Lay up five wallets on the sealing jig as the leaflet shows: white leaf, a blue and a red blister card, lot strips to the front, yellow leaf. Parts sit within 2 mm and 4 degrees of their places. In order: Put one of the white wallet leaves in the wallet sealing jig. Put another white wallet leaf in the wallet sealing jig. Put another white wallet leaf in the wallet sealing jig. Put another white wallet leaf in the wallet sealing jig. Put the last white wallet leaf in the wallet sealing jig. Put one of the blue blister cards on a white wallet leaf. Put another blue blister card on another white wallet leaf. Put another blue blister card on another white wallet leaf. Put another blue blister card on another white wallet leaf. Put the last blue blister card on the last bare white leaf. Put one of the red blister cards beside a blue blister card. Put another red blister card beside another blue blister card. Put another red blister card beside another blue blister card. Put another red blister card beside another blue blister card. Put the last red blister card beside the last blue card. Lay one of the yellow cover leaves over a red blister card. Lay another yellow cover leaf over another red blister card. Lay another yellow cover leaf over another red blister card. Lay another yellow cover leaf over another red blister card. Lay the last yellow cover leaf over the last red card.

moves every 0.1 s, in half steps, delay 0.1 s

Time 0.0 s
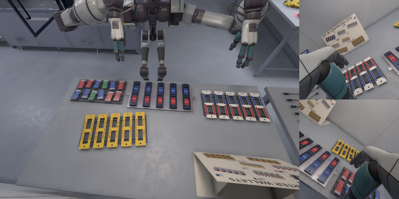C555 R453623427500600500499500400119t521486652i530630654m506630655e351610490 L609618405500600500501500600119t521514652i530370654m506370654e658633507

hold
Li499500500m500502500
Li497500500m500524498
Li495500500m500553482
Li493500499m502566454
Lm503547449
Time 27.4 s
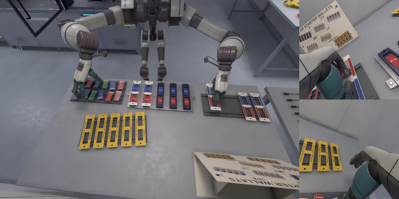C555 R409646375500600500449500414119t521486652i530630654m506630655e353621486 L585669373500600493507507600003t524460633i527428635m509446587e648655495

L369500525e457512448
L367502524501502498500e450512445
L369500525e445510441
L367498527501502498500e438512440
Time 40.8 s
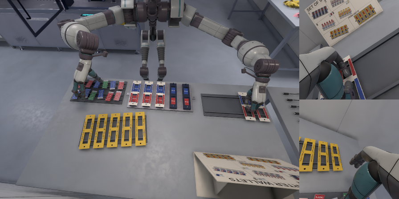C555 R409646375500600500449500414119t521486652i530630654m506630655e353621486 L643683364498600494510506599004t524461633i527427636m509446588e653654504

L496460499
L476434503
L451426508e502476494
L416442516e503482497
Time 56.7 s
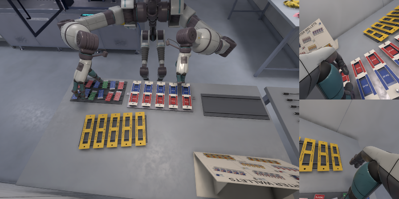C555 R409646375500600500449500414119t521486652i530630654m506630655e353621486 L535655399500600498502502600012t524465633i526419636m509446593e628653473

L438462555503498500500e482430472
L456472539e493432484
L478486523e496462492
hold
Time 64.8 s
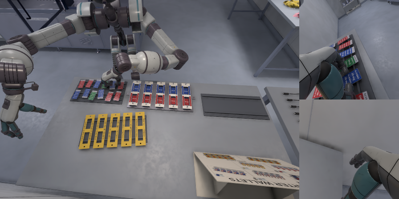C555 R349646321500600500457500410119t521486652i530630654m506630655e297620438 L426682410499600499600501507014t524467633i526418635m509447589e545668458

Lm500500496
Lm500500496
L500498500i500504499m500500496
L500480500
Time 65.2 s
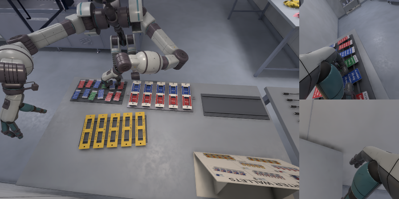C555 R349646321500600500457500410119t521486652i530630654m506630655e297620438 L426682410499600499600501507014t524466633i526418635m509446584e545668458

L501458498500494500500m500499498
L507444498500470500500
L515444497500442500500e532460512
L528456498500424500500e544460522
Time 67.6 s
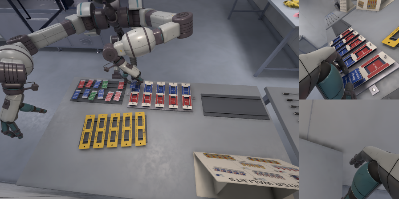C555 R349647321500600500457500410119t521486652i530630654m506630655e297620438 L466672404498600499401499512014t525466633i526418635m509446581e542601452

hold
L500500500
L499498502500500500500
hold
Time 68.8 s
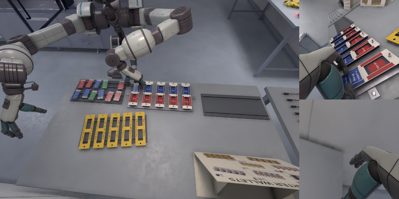C555 R349646321500600500457500410119t521486652i530630654m506630655e297620438 L468679404500600498400500509015t524467634i526418635m509445580e539594452

Li500499500
Lt500501500
Lt500502500i500498500
hold
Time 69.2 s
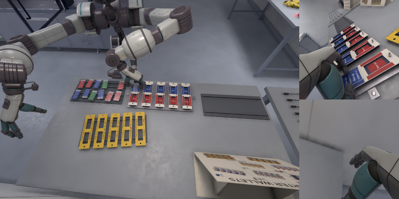C555 R349647321500600500457500410119t521486652i530630654m506630655e297620438 L468679404500600498400500509016t523468634i526417635m509445580e538594452

Lt500504500i499495500m500501504
Lm500500507
Lm500500507
Lt501500500m500500507
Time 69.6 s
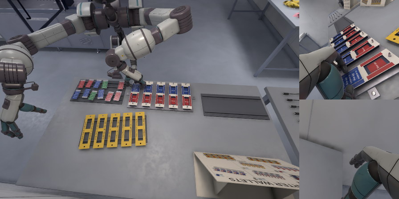C555 R349646321500600500457500410119t521486652i530630654m506630655e297620438 L468679404500600498400500509022t523472634i525413635m509445586e538594452

Lm500501505
Lm500500504
hold
hold
L496476499t500499500i500501500
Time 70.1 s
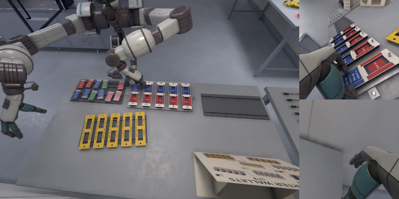C555 R349646321500600500457500410119t521486652i530630654m506630655e297620438 L468679404500600499400501509022t524471634i525412635m509445592e538594452

L488454498498506499500t500497499i500503499m500500498
L470444493498532499500t500499500i500501500m500501500e492464509
L451456490500562500500t500497499i500502499m500501499e494468510
L441472486500580500500t500501500i500500501m500500501e501478511
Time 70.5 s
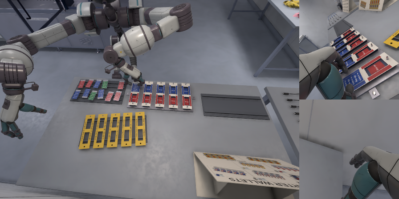C555 R349647321500600500457500410119t521486652i530630654m506630655e297620438 L466672403501600498401501517020t524470633i525414635m509445592e538590453

L442486488500584500500t500501500e512492513
L446496486500584500500e523498517
L449498489500584503500e532506521
L451500490500584503500e537512524
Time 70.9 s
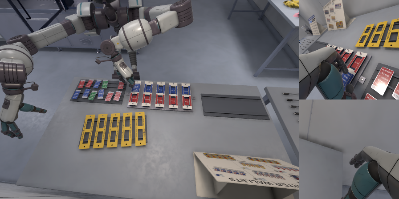C555 R349647321500600500457500410119t521486652i530630654m506630655e297620438 L454668400501600499425501567020t524470633i525414635m509446592e539587455

L454500490499584502500e542518525
L455500488497586503500e543524526
L455500488499586504500e545526527
L455500491499584504500e540528524
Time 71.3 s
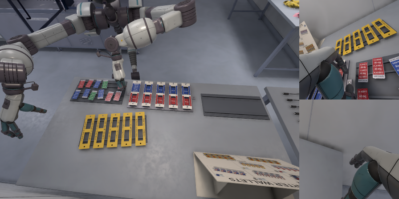C555 R349646321500600500457500410119t521486652i530630654m506630655e297620438 L444668398501600499474501597020t524470633i525414636m509445592e545589459

L455502491500584503500e531530516
L455500488500584503500e525528511
L453502487499584504500e516530503
L455500488499580504500e507528495
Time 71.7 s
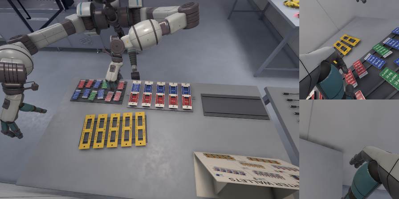C555 R349646321500600500457500410119t521486652i530630654m506630655e297620438 L435668396501600500532500595020t524470633i525414636m509445592e550593462

L456502487500578503500e497530485
L455500485500574503500e488538474
L452502486502574504500e476544464
L448504487502574504500
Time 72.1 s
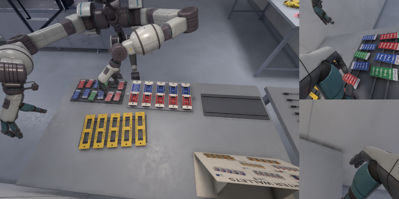C555 R349646321500600500457500410119t521486652i530630654m506630655e297620438 L426668394501600499576500565020t524470633i525414636m509445592e549598459

L442504485500576503500
L436508485502568501500
L435514484502546501500e436546446
L448516487502524501500e450524463
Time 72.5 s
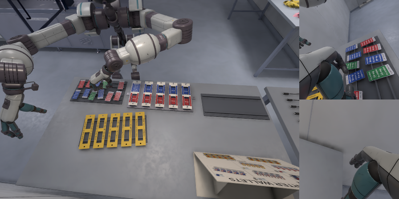C555 R349646321500600500457500410119t521486652i530630654m506630655e297620438 L415669391500600499598501519020t524470633i525414636m509445592e540610448

L471508494
hold
hold
hold
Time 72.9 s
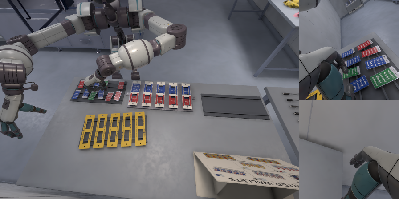C555 R349647321500600500457500410119t521486652i530630654m506630655e297620438 L408670390499600500600501509020t524470633i525414636m509445592e533613443

hold
hold
L500516503
L502532504
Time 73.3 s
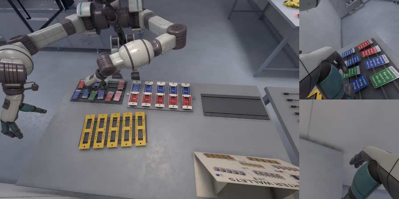C555 R349647321500600500457500410119t521486652i530630654m506630655e297620438 L408671390499600500600501509020t524470633i525414636m509445592e533613443

L502548504501502498500
L500548500e500518497
L500542500
L500532500
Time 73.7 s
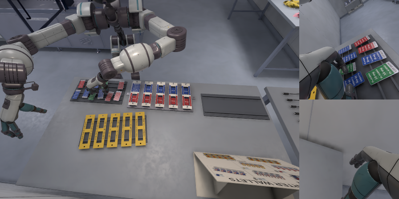C555 R349646321500600500457500410119t521486652i530630654m506630655e297620438 L408678390500600501600500508020t524470633i525414636m509445592e533617443

L502518501
hold
L500502500i500499500
Lt500498500i500502500
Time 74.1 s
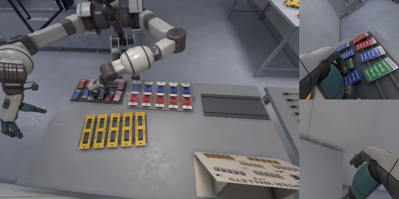C555 R349646321500600500457500410119t521486652i530630654m506630655e297620438 L408682390499600501600501508020t524470633i525414635m509445592e534619442

Lt500495500i501505500
hold
hold
L500502500t500500499i500501499
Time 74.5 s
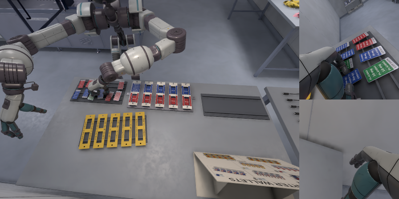C555 R349646321500600500457500410119t521486652i530630654m506630655e297620438 L408682390499600501600501508016t524468633i526417635m509445592e533619442

Lt500499499i500503498m500500497
Lm500501496
Lt500497500m500500496
Li500503500m500500496
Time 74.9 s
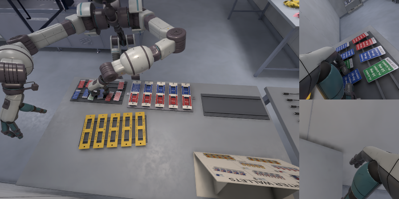C555 R349646321500600500457500410119t521486652i530630654m506630655e297620438 L408683390500600501600500508015t524467633i526418634m509446590e533619442

Lm500500496
Lm500500496
hold
Lm500500497
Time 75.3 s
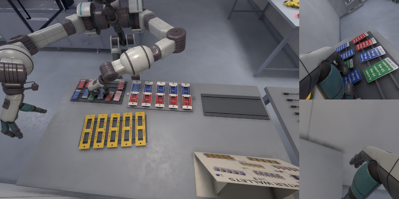C555 R349646321500600500457500410119t521486652i530630654m506630655e297620438 L408682390500600501600500508015t524467633i526418635m509446585e533619442

L500490500
L500470500m500499497
L513446500500484500500e514458514
Re501498498 L536430504500456500500e540422539
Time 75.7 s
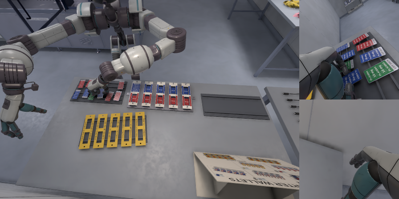C555 R349647321500600500457500410119t521486652i530630654m506630655e297620438 L408680390500600501600500508015t524467633i526418635m509445582e533618443

L560434509500434500500e563406561
L575458514500426500500e567414570
L579482512500424500500e558426568
L575496511500424500500e550462555
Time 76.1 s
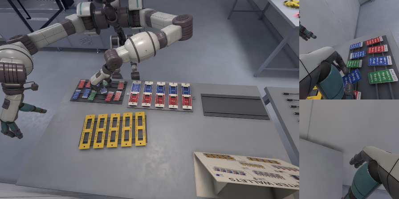C555 R349646321500600500457500410119t521486652i530630654m506630655e297620438 L418669392500600501589500545015t524467633i526418635m509445580e543602453

L570498510500422500500e545492543
L572500511500420500500
L572498511500416500500t501496499i501504499
L572500511498416499500e510480519
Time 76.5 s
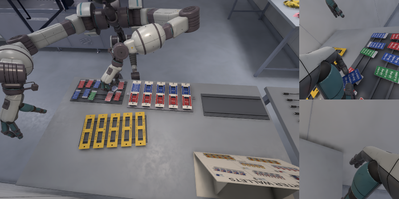C555 R349647321500600500457500410119t521486652i530630654m506630655e297620438 L433668394498600501553500585015t524467633i526418635m509445580e553598462

L570502510500414497500e501480508
L569500508500414497500e490478499
L569502508501414496500e482480490
L570500510501416496500e481480489
